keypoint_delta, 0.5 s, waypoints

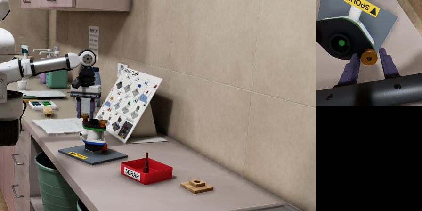R -262 374 1771, 0 100 0, -99 0 10, 38. Base. Camera 1434, 1 18 98, 100 -6 0

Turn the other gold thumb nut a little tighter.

R496438490541499497461499505
